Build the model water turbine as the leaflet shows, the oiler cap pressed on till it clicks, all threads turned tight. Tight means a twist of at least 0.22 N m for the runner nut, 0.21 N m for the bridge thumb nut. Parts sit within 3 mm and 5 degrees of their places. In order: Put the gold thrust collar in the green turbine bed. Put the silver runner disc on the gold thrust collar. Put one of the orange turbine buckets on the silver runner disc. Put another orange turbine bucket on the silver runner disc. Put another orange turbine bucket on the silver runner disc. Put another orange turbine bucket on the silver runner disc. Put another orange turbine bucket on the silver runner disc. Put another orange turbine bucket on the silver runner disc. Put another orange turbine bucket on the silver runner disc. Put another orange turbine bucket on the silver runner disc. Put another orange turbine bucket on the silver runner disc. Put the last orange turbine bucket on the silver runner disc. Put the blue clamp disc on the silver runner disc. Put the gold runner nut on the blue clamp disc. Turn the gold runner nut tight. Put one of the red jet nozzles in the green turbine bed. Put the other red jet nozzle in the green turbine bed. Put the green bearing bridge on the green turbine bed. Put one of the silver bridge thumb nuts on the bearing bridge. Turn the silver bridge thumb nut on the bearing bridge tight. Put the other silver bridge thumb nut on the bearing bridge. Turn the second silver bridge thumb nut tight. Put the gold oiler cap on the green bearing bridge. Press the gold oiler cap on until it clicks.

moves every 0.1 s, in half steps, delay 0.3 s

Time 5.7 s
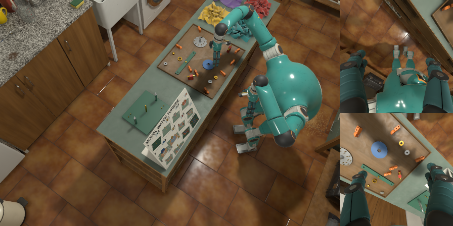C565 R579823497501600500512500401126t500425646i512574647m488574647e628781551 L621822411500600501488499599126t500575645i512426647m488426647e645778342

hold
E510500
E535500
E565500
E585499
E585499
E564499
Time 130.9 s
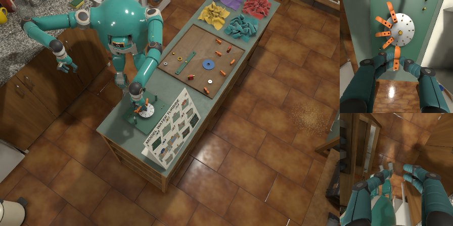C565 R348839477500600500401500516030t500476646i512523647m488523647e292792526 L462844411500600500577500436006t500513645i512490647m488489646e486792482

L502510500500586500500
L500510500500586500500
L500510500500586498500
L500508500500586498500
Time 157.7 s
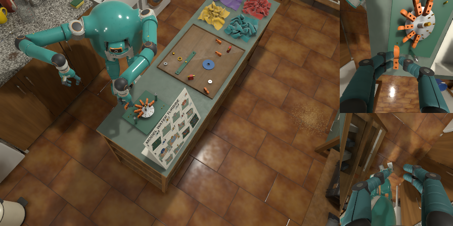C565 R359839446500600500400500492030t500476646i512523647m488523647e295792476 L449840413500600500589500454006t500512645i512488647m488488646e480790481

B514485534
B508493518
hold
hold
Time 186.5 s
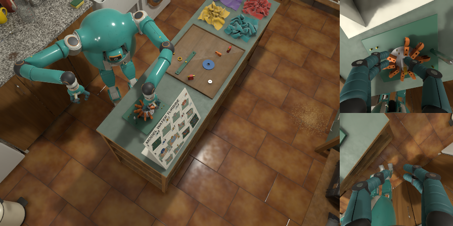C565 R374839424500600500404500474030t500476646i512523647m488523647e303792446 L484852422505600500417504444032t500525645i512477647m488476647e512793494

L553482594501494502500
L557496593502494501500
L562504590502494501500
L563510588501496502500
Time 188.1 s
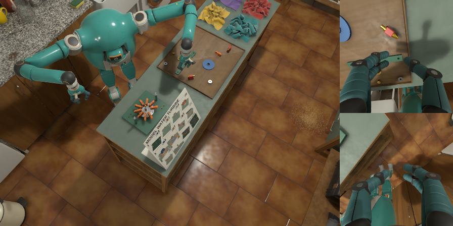C565 R374839424500600500404500474030t500476646i512523647m488523647e303792446 L539852499502600500427502432032t500525645i512476647m488476647e537787575

L581514568500494500500
L583512569500496500500
L586512565500496500500
L588514564500494500500
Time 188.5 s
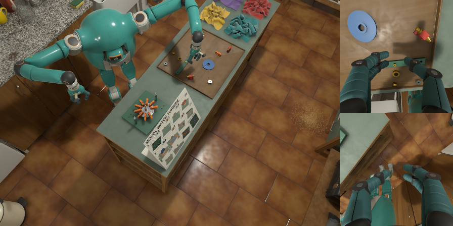C565 R374839424500600500404500474030t500476646i512523647m488523647e303792446 L557855515502600500430501428032t500525645i512476647m488476647e533785586

L589514560500494500500
L588514558500494500500
L587514553500496500500
L585514553500496500500
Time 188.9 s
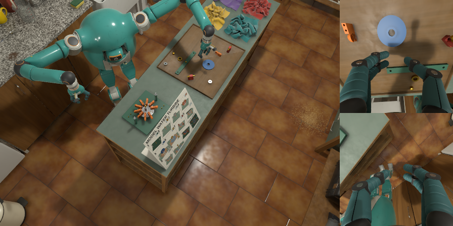C565 R374839424500600500404500474030t500476646i512523647m488523647e303792446 L576857530501600500433501426032t500525645i512476647m488476647e532785589

L573514545501496498500
L558516537501496498500
L537518523
L520520512
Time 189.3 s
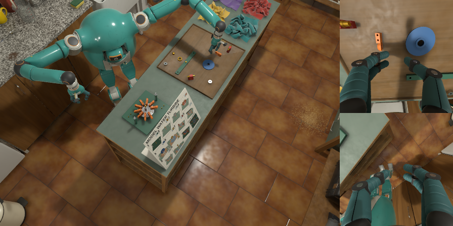C565 R374839424500600500404500474030t500476646i512523647m488523647e303792446 L595860542500600500436500423032t500525645i512476647m488476647e535788584

L507512506
hold
L500500500
hold
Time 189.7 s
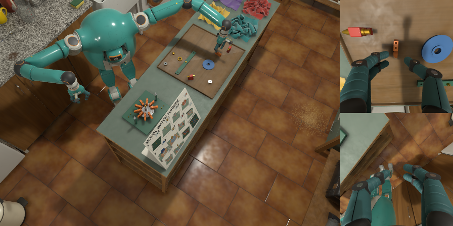C565 R374839424500600500404500474030t500476646i512523647m488523647e303792446 L602864547500600500437501423032t500525645i512476647m488476647e537790581

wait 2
L501514498t500496500i500506500m500505500
L501528496
L501534498t500496500i500506500m500505500
L501532498t500496500i500506499m500505500
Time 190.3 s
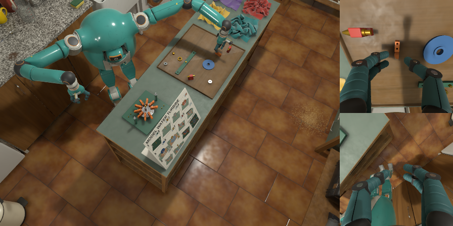C565 R374839424500600500404500474030t500476646i512523647m488523647e303792446 L602865547501600500437501423032t500525645i512476647m488476647e537790580

L500526500t500496500i500506499m500505500
L500518500t500496500i500505500m500505500
L500508500t500496500i500504500m500505500
L500504500t500496500i500504500m500505500
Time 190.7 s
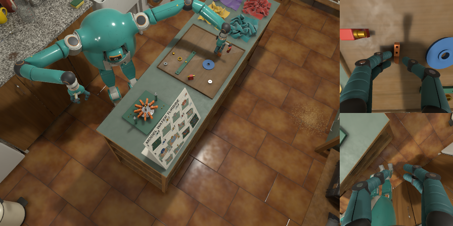C565 R374839424500600500404500474030t500476646i512523647m488523647e303792446 L602872546501600501436501423020t500520645i512484647m488482647e538792579

Lt500496500i500505500m500505500
Lt500496500i500505500m500505500
Lt500498499i500502499m500502499
Lt500492497i500506497m500506497
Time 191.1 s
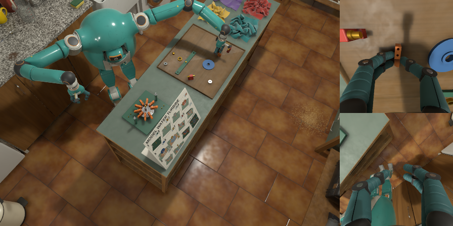C565 R374839424500600500404500474030t500476646i512523647m488523647e303792446 L602874546501600501437501423010t500515645i512489647m488488647e538792579

L499498498t500486494i500510495m500510495
L497478497500496500500t500485493i500511495m500511495
L490458491500492500500t500484493i500512495m500512495
L468454466500474500500t500485493
L446460441500454500500
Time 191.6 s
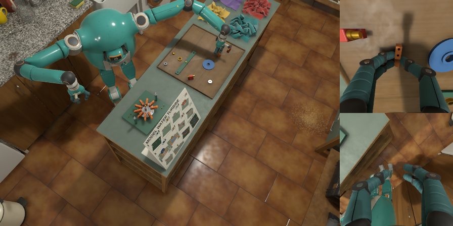C565 R374839424500600500404500474030t500476646i512523647m488523647e303792446 L602873546501600501437501423007t500514645i512490646m488490646e538792579

L434472425500442500500
L428484422501438502500
L427488419501436502500
L425490419500434500500
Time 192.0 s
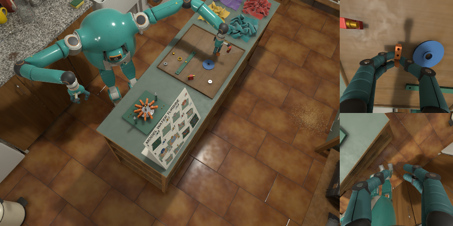C565 R374839424500600500404500474030t500476646i512523647m488523647e303792446 L593864537501600500458501409006t500513645i512490646m488490646e536788582

L425490419500434500500
L425488419499436502500
L427490419499436502500
L427490419500436500500
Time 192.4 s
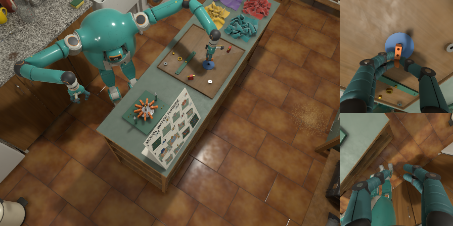C565 R374839424500600500404500474030t500476646i512523647m488523647e303792446 L577861519501600501505501400006t500513645i512490646m488490646e537788579

L427490418500434500500e513510446
L425492419501434502500e511506439
L427494419499436502500
L427494419500436500500
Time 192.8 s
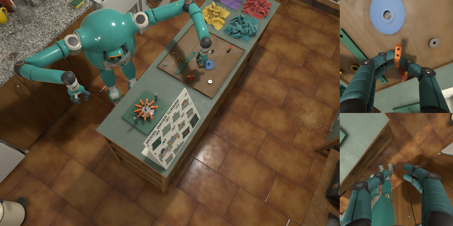C565 R374839424500600500404500474030t500476646i512523647m488523647e303792446 L561859501500600501551500414006t500513645i512490646m488490646e540791570

L425494419500436500500
L425496419500436500500
L427496419500434500500
L427494419500434500500
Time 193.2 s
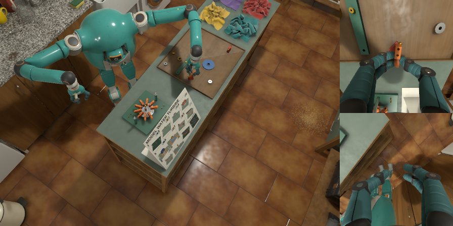C565 R374839424500600500404500474030t500476646i512523647m488523647e303792446 L545857482500600500585500448006t500513645i512490646m488490646e541793554

L427494419500436500500
L425494419500436500500e475498412
L426494417498436499500
L427494419498436499500
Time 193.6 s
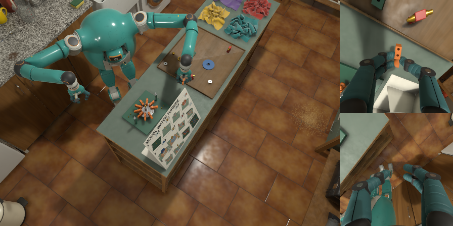C565 R374839424500600500404500474030t500476646i512523647m488523647e303792446 L528856464500600500600501495006t500513645i512490646m488490646e539795536

L427496419500434500500
L427496419500434500500
L425496419500436500500
L428494422498440499500
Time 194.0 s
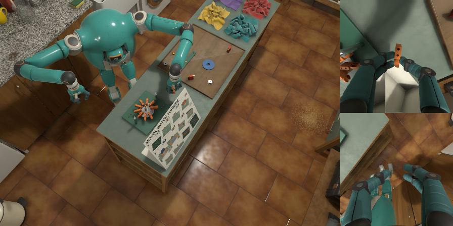C565 R374839424500600500404500474030t500476646i512523647m488523647e303792446 L512855446499600500591500542006t500513645i512490646m488490646e531795516

L449496444498456499500
L470498467498472499500
L479500478498482499500
L475500478500486500500e468468481
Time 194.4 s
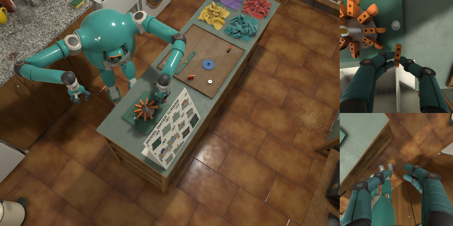C565 R374839424500600500404500474030t500476646i512523647m488523647e303792446 L496854429500600500563500578006t500513645i512490646m488490646e518795499

L477500479500484500500e455432481
L481498478500482500500e445426481
L482504476500480500500e437438478
L475520470500476500500e424456468
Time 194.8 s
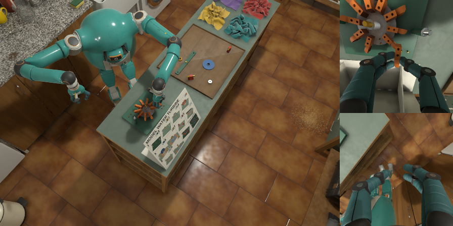C565 R374839424500600500404500474030t500476646i512523647m488523647e303792446 L491854424500600500551500586006t500513645i512490646m488490646e511788495

L476532468498474499500e423476464
L485530479498484499500e452494478
L495526495e484506489
L502518501
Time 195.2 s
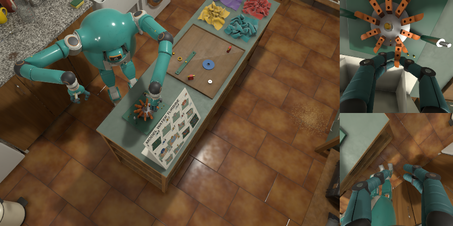C565 R374839424500600500404500474030t500476646i512523647m488523647e303792446 L486857418500600500536500593006t500513645i512490646m488490646e495779488

hold
hold
hold
hold
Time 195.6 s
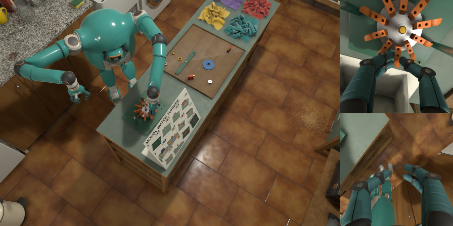C565 R374839424500600500404500474030t500476646i512523647m488523647e303792446 L485861416500600500531500595006t500513645i512490646m488490646e493780487

hold
L499506502499502502500
L498512501
L498514499498502501500
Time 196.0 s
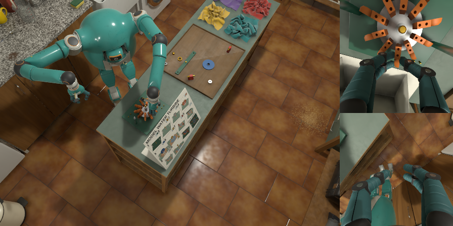C565 R374839424500600500404500474030t500476646i512523647m488523647e303792446 L485861416500600500531500595006t500513645i512490646m488490646e493780487

L500514500
L500516500
L500518500
L500512500
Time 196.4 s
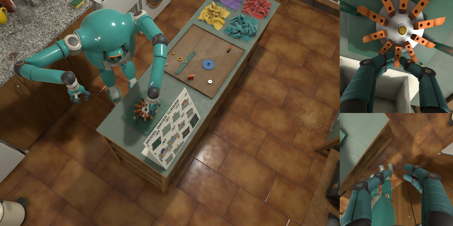C565 R374839424500600500404500474030t500476646i512523647m488523647e303792446 L484864416499600498533502594006t500513645i512490646m488490646e494780487

hold
hold
L499504502502500501500
hold
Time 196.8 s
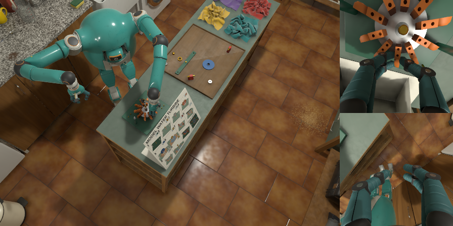C565 R374839424500600500404500474030t500476646i512523647m488523647e303792446 L485866416499600498533502594006t500513645i512490646m488490646e494782487

hold
L499502502t500488494i500511495m500509496
Lt500495498i500505498m500504499
L499500502t500501500i500499500m500499500
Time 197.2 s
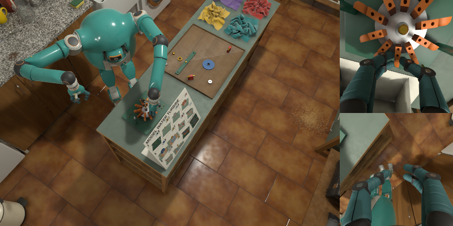C565 R374839424500600500404500474030t500476646i512523647m488523647e303792446 L485866416498600498533502595006t500513645i512490646m488490646e494782487

L499498502t500502500i500498500m500498500
L499488502t500502500i500497500m500497500
L500480500
L501476498
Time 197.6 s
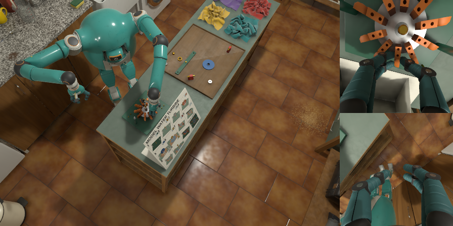C565 R374839424500600500404500474030t500476646i512523647m488523647e303792446 L485866416498600498533502595010t500515645i512489646m488488647e494782487

L500478500i500497500m500498500
L500486500
hold
Lm500499500
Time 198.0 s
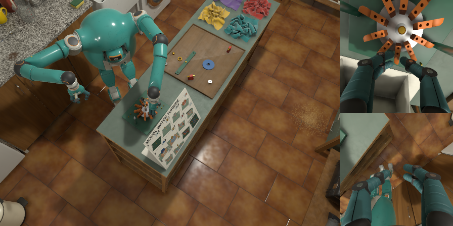C565 R374839424500600500404500474030t500476646i512523647m488523647e303792446 L484861416498600499533502594013t500516645i512486646m488486647e494779487

hold
L500500500
L500494500
L500488500
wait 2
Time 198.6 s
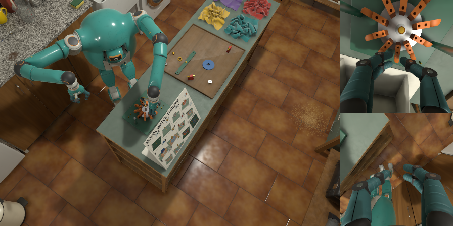C565 R374839424500600500404500474030t500476646i512523647m488523647e303792446 L484861416498600499533502595015t500516645i512484647m488484647e494779488

hold
Lt500504502i500497501m500497501
Lt500517505i500483504m500483504
Lt500538506i500463505m500463505
Lt500547501i500455501m500455501
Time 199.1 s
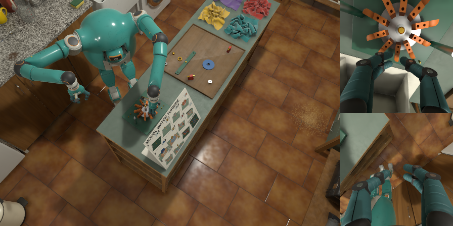C565 R374839424500600500404500474030t500476646i512523647m488523647e303792446 L484859416498600499533502595016t500517645i512484647m488484647e494778488

Lt500540496i500458496m500459496
Lt500525494m500474495
Li500487496m500487496
Lt500505498
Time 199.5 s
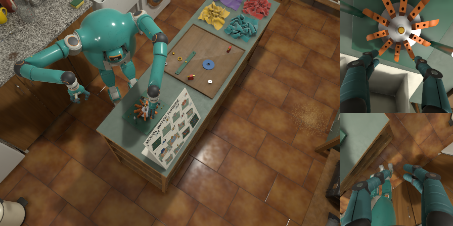C565 R374839424500600500404500474030t500476646i512523647m488523647e303792446 L484859416498600499533502595107t500564650i512439650m488439650e494778488

hold
L504498507500504500500t500492500i500508500m500507500
L512494518500510500500t500488500i500512500m500512500
L524492534500518500500i500511500m500511500
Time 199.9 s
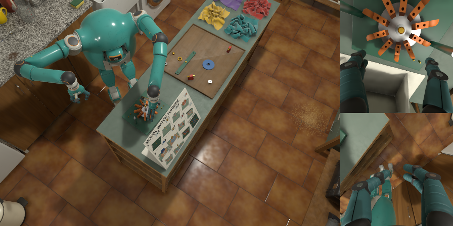C565 R374839424500600500404500474030t500476646i512523647m488523647e303792446 L484859416498600499533502595126t500575646i512426647m488427647e494778488

L534496551500528500500t500491499i500510499m500510499
L541500561500534500500t500493499i500511499m500511499
L546500567500536500500t500494500i500511500m500511500
L550498572500534500500t500494500i500512500m500512500
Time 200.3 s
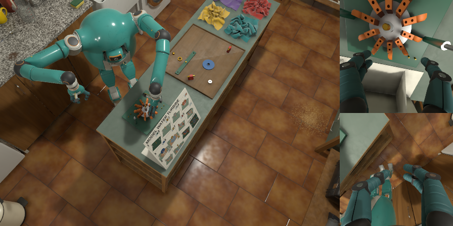C565 R374839424500600500404500474030t500476646i512523647m488523647e303792446 L489858423499600499545502589105t500562646i512440647m488440647e500774493

L555500578502528501500t500493500i500513495m500513495
L560502583502520499500t500492500i500511493m500511493
L564502584t500492500
L564502582t500491497i500501497
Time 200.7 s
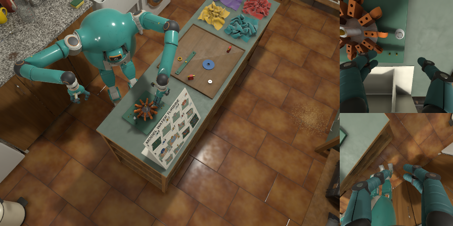C565 R374839424500600500404500474030t500476646i512523647m488523647e303792446 L500858439498600499566502575081t500554646i512455646m488455646e513769507

L567502581502498501500t500491493e552504583
L567504581t500501501i500501500m500501500e556522588
L569504579500504500500t500495502i500505499m500505499e551528591
L572502578501508498500t500497497i500501500m500499500e547538592
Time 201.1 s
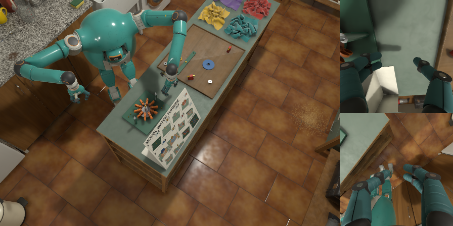C565 R374839424500600500404500474030t500476646i512523647m488523647e303792446 L514859458499600499569501573064t500543643i512461640m488462640e525768525

L572500576501512498500t500492497i500502500m500502500
L573504574502514501500t500490496i500505499m500505499
L573502574502516501500t500501497i500497500m500498500e521534583
L575502573501518498500e514532577
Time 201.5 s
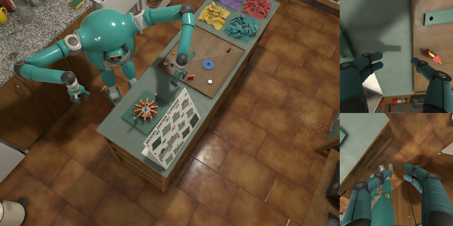C565 R374839424500600500404500474030t500476646i512523647m488523647e303792446 L530859475499600499573501569058t500539641i512464639m488463640e535775546

L576504571501518498500i500495501
L576504569500518500500
L579502568500518500500
L579504568501518498500
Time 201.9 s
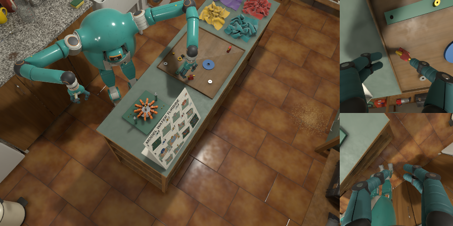C565 R374839424500600500404500474030t500476646i512523647m488523647e303792446 L546860491500600500581500559059t500539638i512462639m488462639e538781563

L581504566501520498500
L582504564501520498500
L579504559501518498500
L570506553500516500500
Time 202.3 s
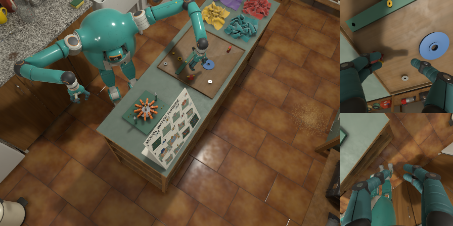C565 R374839424500600500404500474030t500476646i512523647m488523647e303792446 L564860507500600500589500546061t500539638i512461640m488461640e537785575

L560510544500514500500
L543514531501510498500
L524516517
L510514507501502498500
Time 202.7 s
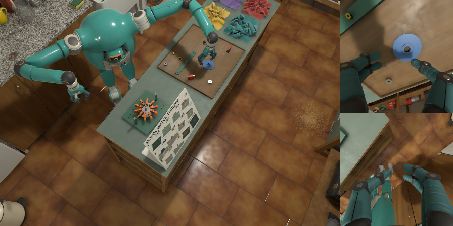C565 R374839424500600500404500474030t500476646i512523647m488523647e303792446 L580862519500600500594500535061t500539638i512461640m488461640e537787578

L503508503
hold
hold
hold
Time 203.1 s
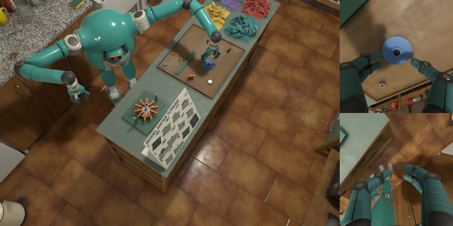C565 R374839424500600500404500474030t500476646i512523647m488523647e303792446 L583865521501600500595499533061t500539638i512461640m488461640e537787578

hold
L501512498t500496495i500505493m500505493
L501528498t500494492
L502538499i500505493m500505493
L502542501t500498497i500504496m500504496
L500540500i500505497m500505498
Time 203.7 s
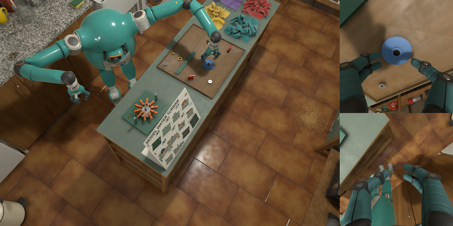C565 R374839424500600500404500474030t500476646i512523647m488523647e303792446 L583866521501600500594499533055t500537636i512464636m488465636e537788577

L500534500t500500499i500504499m500504499
L500526500t500498499i500505500m500505500
L500518500t500497499i500505500m500505500
L500510500t500496500i500505500m500505500
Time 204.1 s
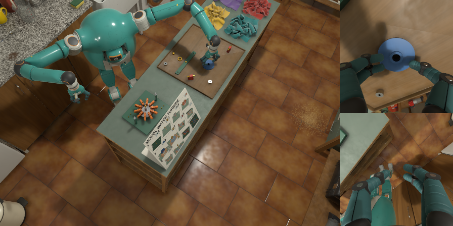C565 R374839424500600500404500474030t500476646i512523647m488523647e303792446 L583875521501600500595499533046t500534631i512470631m488470631e538789574

Li500505500m500505500
Lt500494500i500505500m500505500
Li500505500m500505500
L500502500t500495500i500505500m500505500
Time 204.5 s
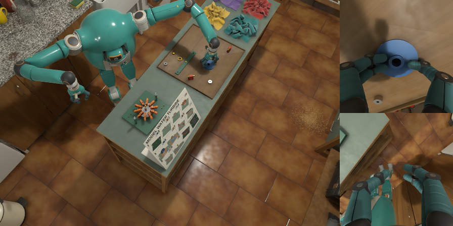C565 R374839424500600500404500474030t500476646i512523647m488523647e303792446 L583878521501600500595499533037t500530630i512475630m488476631e539789573

L500502500t500496500i500505500m500505500
Lt500496500i500505500m500505500
Lt500496500i500500501m500500501
Lt500500499i500501500m500501500
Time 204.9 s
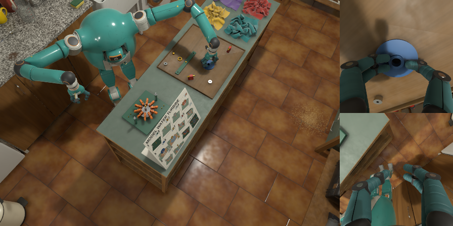C565 R374839424500600500404500474030t500476646i512523647m488523647e303792446 L583879521501600500594499533026t500525629i512481630m488482630e539789573

Lt500498499i500502499m500502499
Lt500498498i500503498m500503498
Lt500496499i500504499m500504499
L502498501
L500480500i500504499m500504499
L493460494
L470448475t500495498i500504498m500504498
